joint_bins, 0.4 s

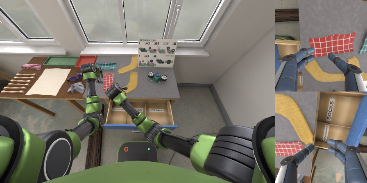R joints -48 20 94 -27 -73 -147, 513 160 899, 14 1 -99, -97 -22 -14, 34, tips 0 -26 145, 12 25 147, -12 25 147. L joints 12 24 91 10 -71 167, 673 329 911, 9 0 -100, 100 -2 9, 34, tips 0 26 145, 12 -25 147, -12 -25 147. Torso joints 606. Base. Head 0 57. Camera 104 2 1599, 54 0 -84, 0 -100 0

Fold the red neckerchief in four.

141 186 49 150 143 111 71 128 128 128 128 128 128 128 128 128 130 132 135 128 108 128 69 128 128 128 128 128 128 128 128 128 128 128 128 128 128 128
